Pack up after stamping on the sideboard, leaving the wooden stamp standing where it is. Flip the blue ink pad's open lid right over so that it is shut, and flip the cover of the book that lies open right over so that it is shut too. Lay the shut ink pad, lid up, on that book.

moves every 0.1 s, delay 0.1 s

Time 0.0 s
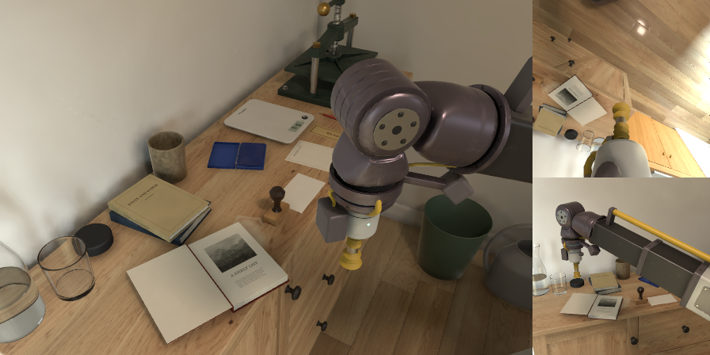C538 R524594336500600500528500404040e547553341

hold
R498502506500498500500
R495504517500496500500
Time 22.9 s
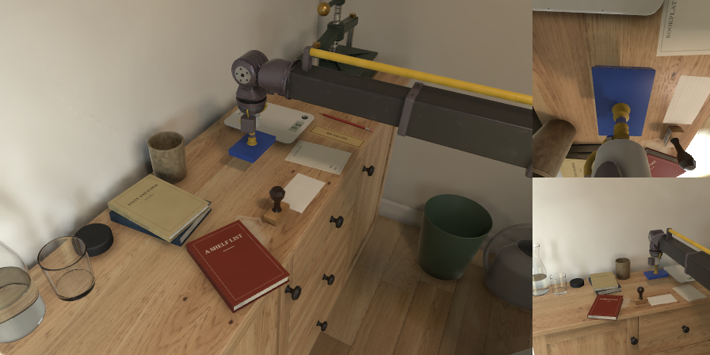C538 R492649478500600500597500477000e514601466

hold
R500490494500498500500
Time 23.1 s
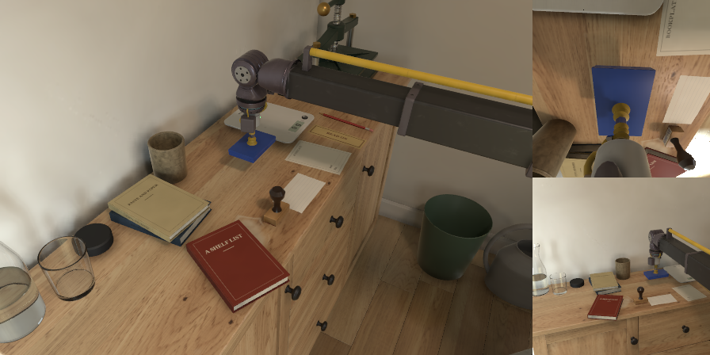C538 R492649478500600500597500477000e514601466

R499480486500495500500
R499467474500490500500
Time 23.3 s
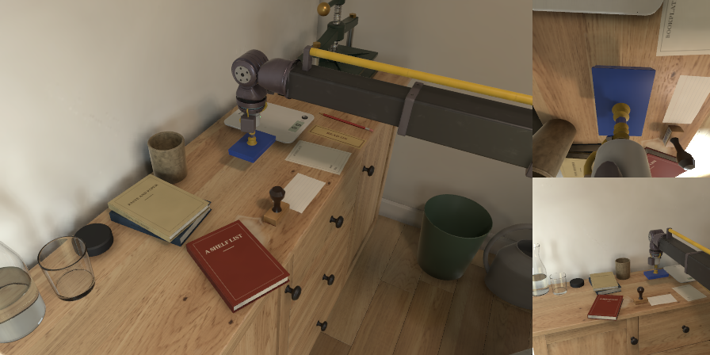C538 R492648478500600500597500477000e514600466

R498463464500485500500
R497464455500481500500
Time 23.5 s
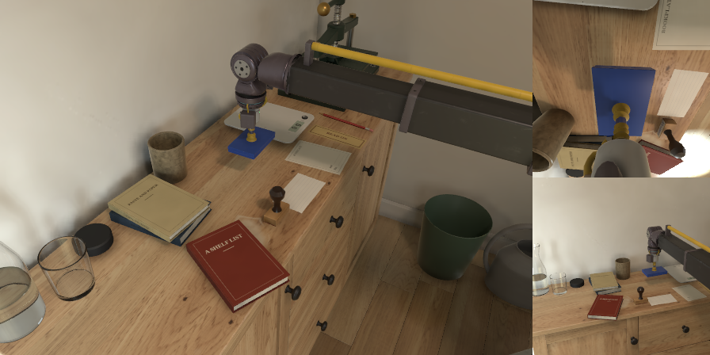C538 R491642474500600500598500483000e514595462

R497471450500479500500
R497482449500479500500
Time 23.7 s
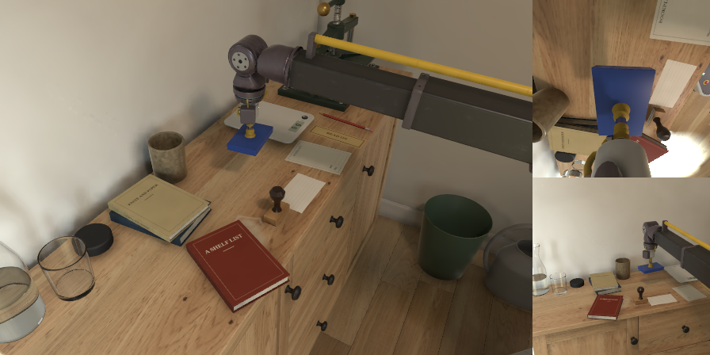C538 R491635466500600500600500495000e514589455

R497489448500478500500
R497496449500478500500
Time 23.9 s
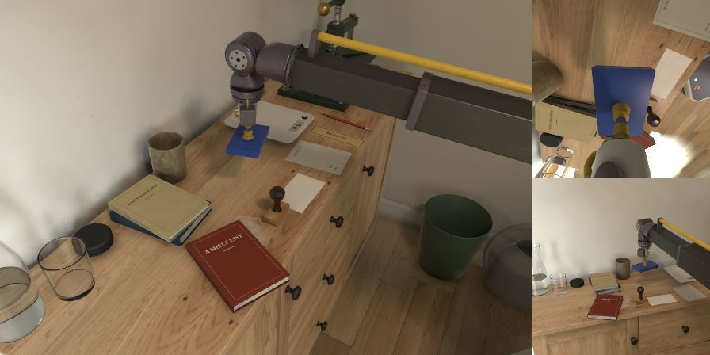C538 R490631456500600500600500509000e513585446

R496498448500478500500
R497500449500478500500
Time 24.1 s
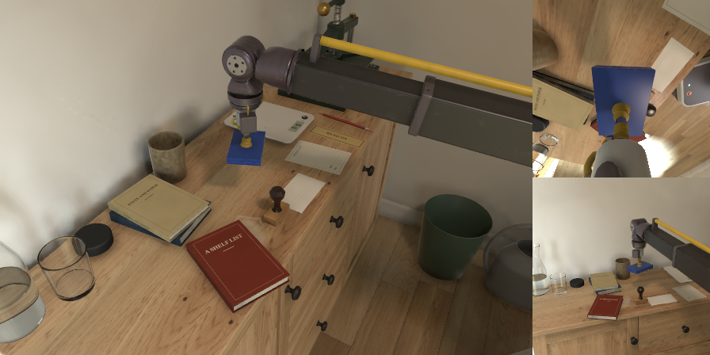C538 R490630446500600500597500523000e513584437

R497500449499478500500
R497501448499478500500
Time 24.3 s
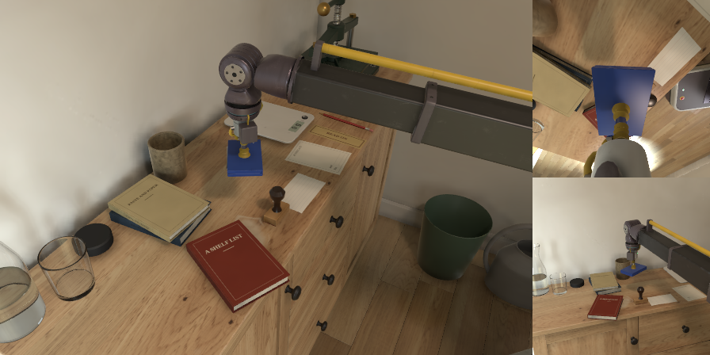C538 R489630437500600501593500536000e513584429

R496503448500478500500
R497510449500479500500
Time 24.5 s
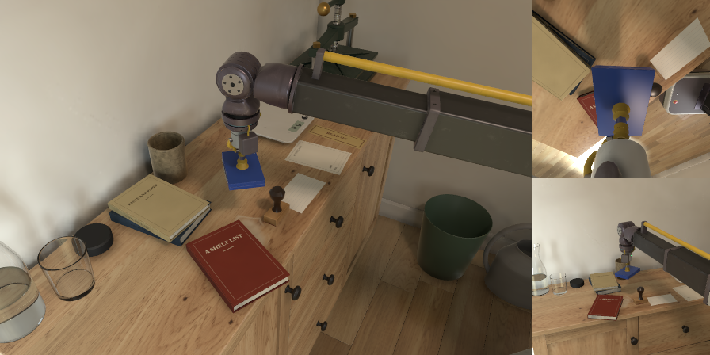C538 R488630427500600500587500550000e513584420

R497517450500481500500
R497526457500484500500
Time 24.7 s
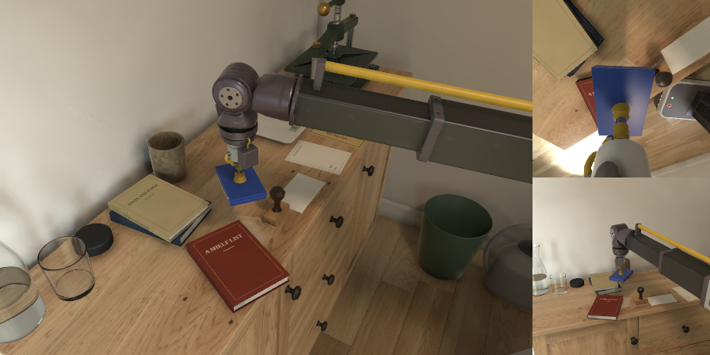C538 R488631417500600500579500561000e512585412

R498533464500487500500
R498538472500491500500
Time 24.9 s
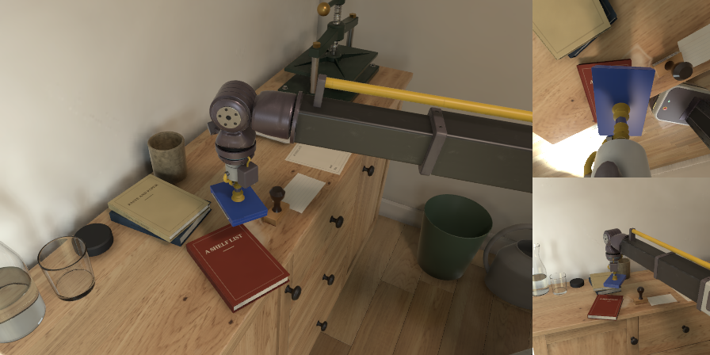C538 R487636408500600500572500570000e512589404

R499539476499493500500
R499536482499496500500
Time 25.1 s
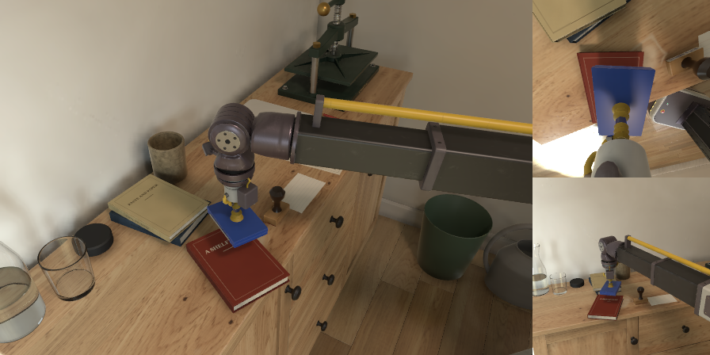C538 R487643402500600500567500575000e512596399

R499533486500497500500
R499524492500498500500
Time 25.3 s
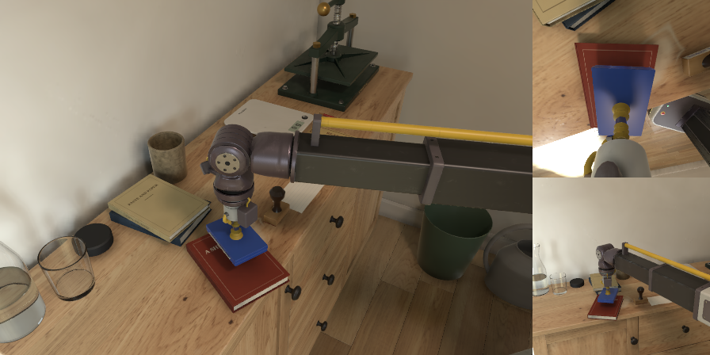C538 R487650399500600500564500577000e511602396

R500517497
R500509500
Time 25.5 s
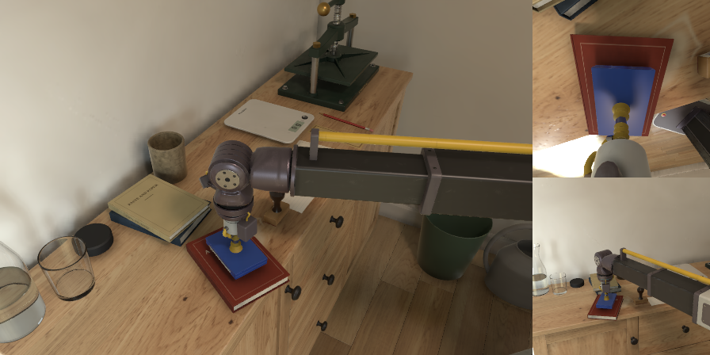C538 R486655397500600500563500578000e511607394

hold
hold
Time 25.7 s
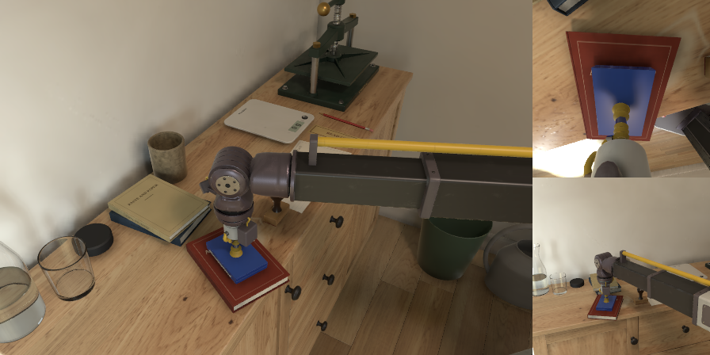C538 R486657397500600500563500578000e511608394

R500502500500500500530
hold
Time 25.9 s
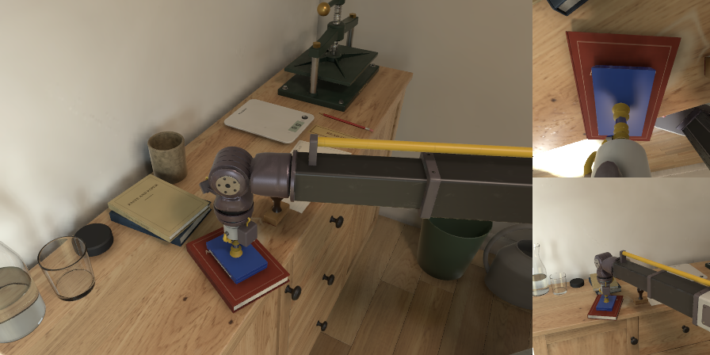C538 R486657397500600500563500578000e511608394

hold
hold
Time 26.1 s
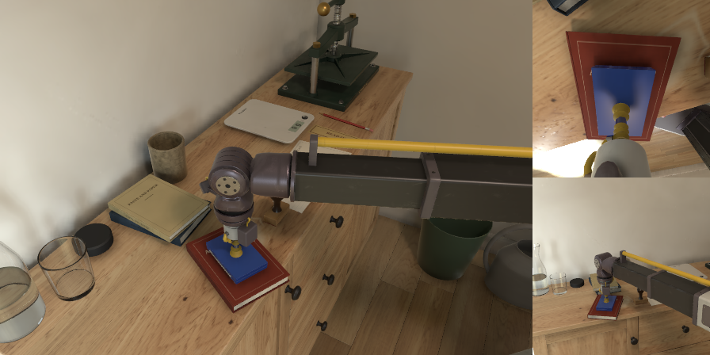C538 R486657397500600500563500578000e511608394

hold
hold
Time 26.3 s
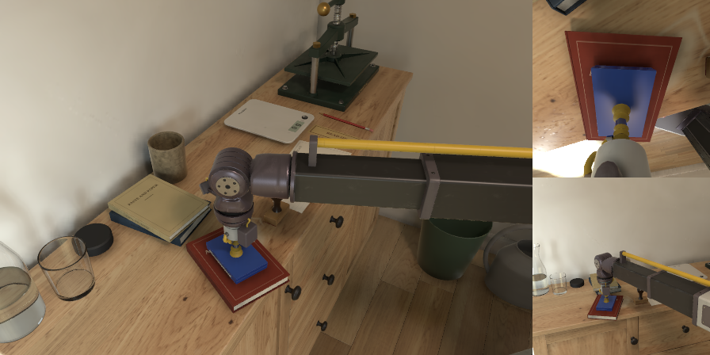C538 R486658397500600500562500578040e511609394

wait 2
R500498501
R500493501
R500484500
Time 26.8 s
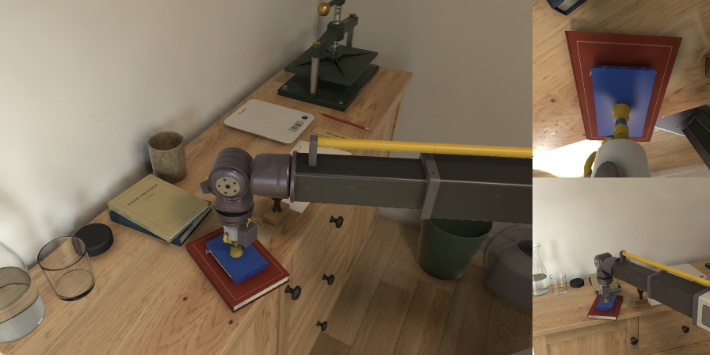C538 R486657397500600500562500578040e511608394

R501473499
R504463497
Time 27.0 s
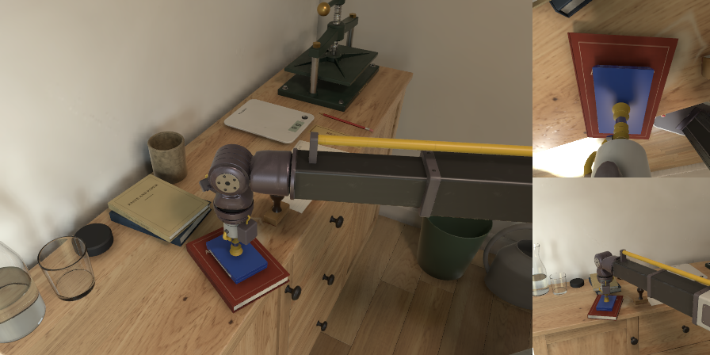C538 R486655397500600500563500578040e511606394

R509457495
R515455492
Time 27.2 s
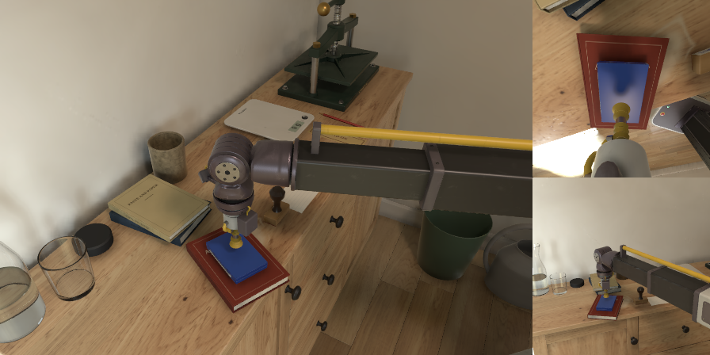C538 R487649396500600500563500578040e512601394

R521458489
R523463487
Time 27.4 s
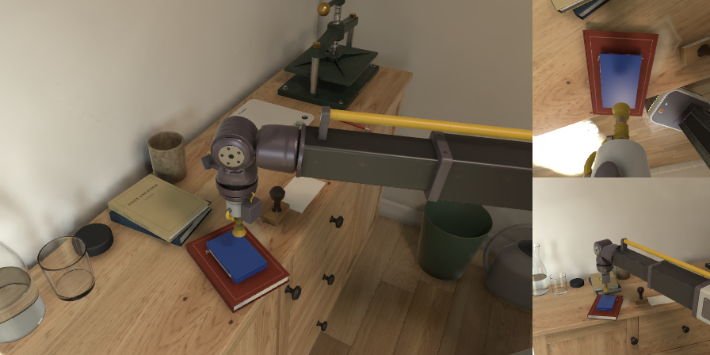C538 R489640395500600500563500578040e514593392

R521470488
R514481492
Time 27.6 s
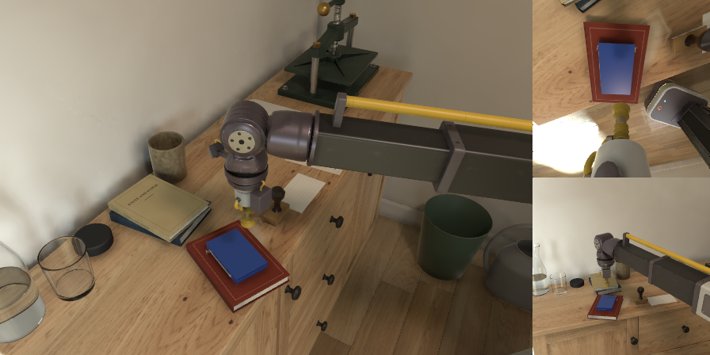C538 R494633393500600500563500578040e518587390

R507491496
hold
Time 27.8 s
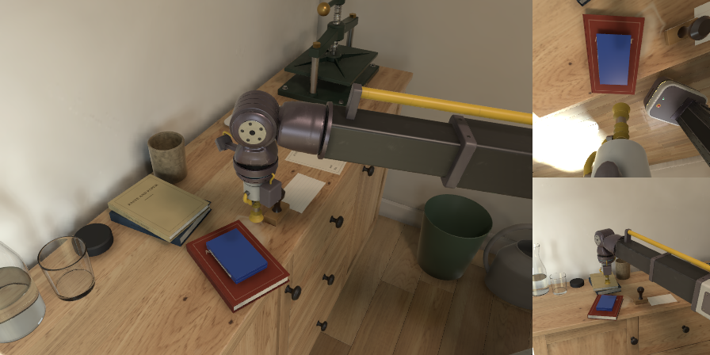C538 R497628391500600500563500578040e522583389

R500500500
hold
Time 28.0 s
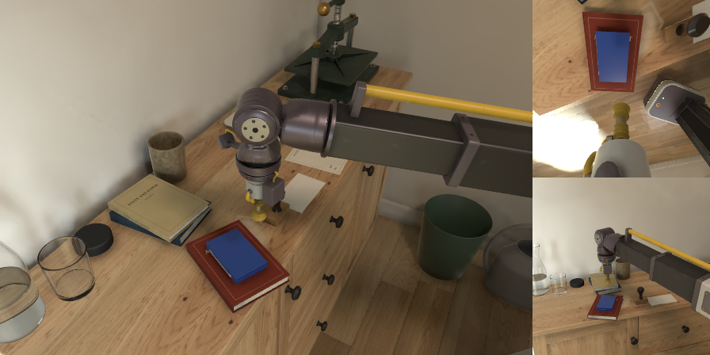C538 R497628391500600500563500578040e522583388

hold
hold
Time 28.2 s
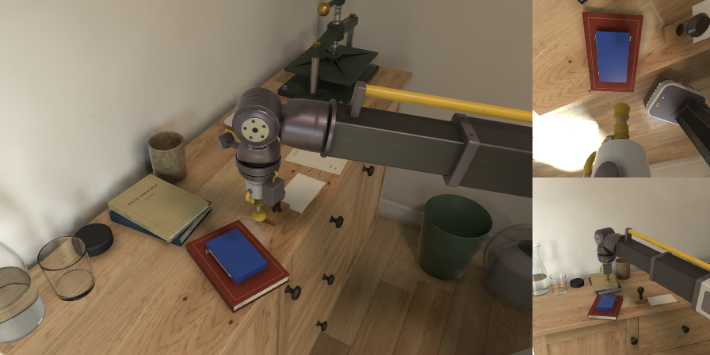C538 R497628391500600500563500578040e522582388

hold
hold
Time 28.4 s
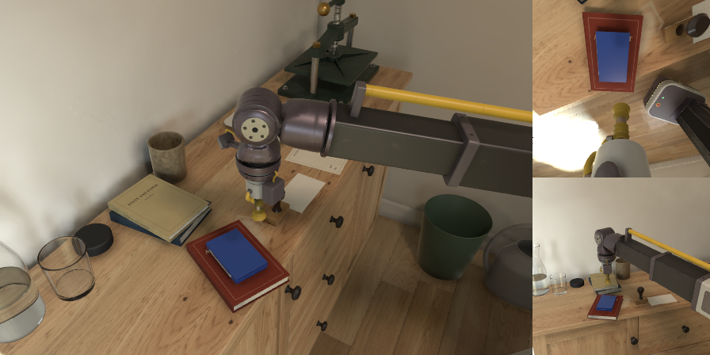C538 R497628391500600500563500578040e522582388

hold
hold
